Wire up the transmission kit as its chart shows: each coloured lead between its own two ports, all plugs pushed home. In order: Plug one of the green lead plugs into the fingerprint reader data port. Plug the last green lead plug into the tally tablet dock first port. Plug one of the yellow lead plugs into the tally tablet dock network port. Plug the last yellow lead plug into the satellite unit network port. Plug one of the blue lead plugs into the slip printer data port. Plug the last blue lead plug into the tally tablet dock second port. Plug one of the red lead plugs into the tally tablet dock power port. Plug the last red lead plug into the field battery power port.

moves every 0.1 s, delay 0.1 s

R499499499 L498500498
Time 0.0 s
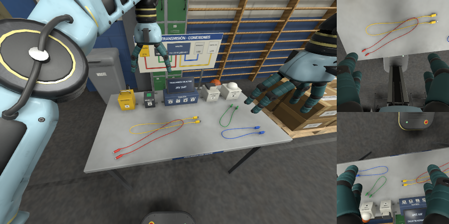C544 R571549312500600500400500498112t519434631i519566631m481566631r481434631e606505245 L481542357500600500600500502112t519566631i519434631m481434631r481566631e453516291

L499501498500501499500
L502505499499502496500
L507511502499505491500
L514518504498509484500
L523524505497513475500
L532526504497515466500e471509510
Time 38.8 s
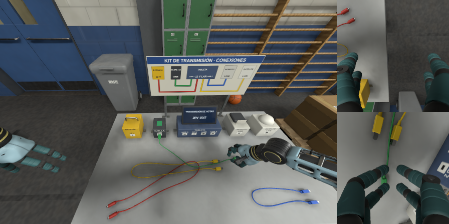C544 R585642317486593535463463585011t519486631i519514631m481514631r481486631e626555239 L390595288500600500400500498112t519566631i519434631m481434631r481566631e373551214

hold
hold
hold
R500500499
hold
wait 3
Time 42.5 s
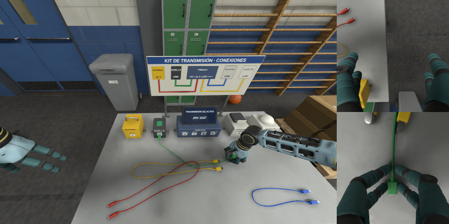C544 R586655322500600500463500593002t519491631i519509631m481515632r481483631e619558267 L390595288500600500400500498112t519566631i519434631m481434631r481566631e374551214

Rt500505497i500491496m500490496r500509497
Rt500517490i500474484m500470485r500529486
Rt500527481i500461468m500457470r500542471
R500495499t500529480i500459464m500455465r500545466
R500485499
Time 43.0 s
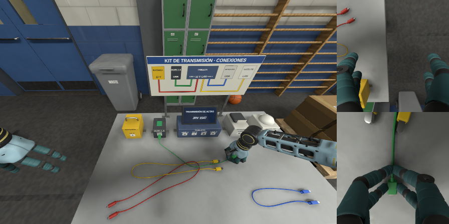C544 R586655322500600500463500593000t519496629i519505630m481512631r481485631e619558266 L390595288500600500400500498112t519566631i519434631m481434631r481566631e374551214

R494470500500496500500
R482457501500490500500
R466455504500481500500
R459467505500478500500
R469483504
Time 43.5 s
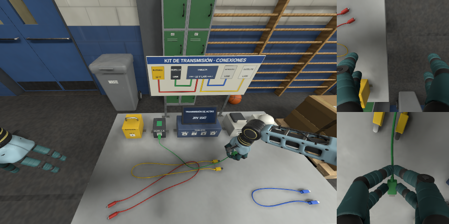C544 R580641323500600501452500588000t519496629i519505630m481512631r481485631e620555266 L390595288500600500400500498112t519566631i519434631m481434631r481566631e373551214

hold
hold
R500499499500499501500t500523483i500464469m500460470r500541471
Rt500518488i500470478m500466478r500535479
Rt500512493i500478486m500474486r500527487
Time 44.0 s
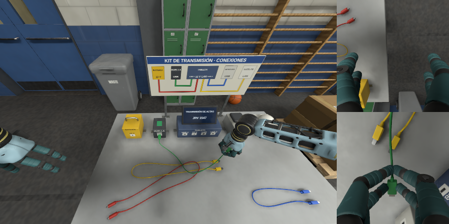C544 R574639323500600500443500582000t519496629i519505630m481512631r481485631e619555268 L390595288500600500400500498112t519566631i519434631m481434631r481566631e374551214

Rt499505496i500487492m500482492r500518492
R497499500500498500500t500499500i500498498m500492497r500509497
R488498501500494500500t500498500i500501499m500494498r500506498
R475497503500486500500r500507498
R458496505500477499500
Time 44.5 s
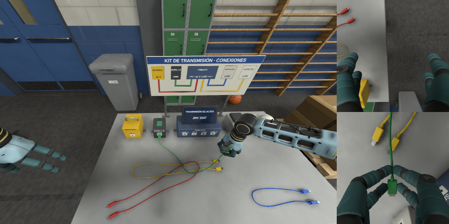C544 R571638324500600500438500578000t519493629i519507630m481513631r481484631e617555270 L390595288500600500400500498112t519566631i519434631m481434631r481566631e373551214

R444497508500469499500t500507496i500488493m500481492r500519492
R436497510500464499500t500519489i500472481m500465479r500535480
R433499511500463500500t500525481i500464468m500456465r500545466e461500547
R433500511500462500500t500519487i500472477m500463474r500539475
R434503511500462500500t500512493i500479486m500470482r500531483
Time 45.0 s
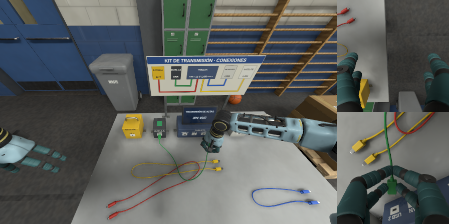C544 R543638328502600500406502535000t519495627i519505628m481512631r481485631e604556287 L390595288500600500400500498112t519566631i519434631m481434631r481566631e374551214

R434509513501462500500t500506497i500488493m500478489r500522490
R440515516501466500500t500499500i500498498m500488495r500513495
R456518523501475500500t500495502i500504502m500494498r500506498
R474518526501485501500
R489514525t500499501i500501500m500491497r500509497e477507510
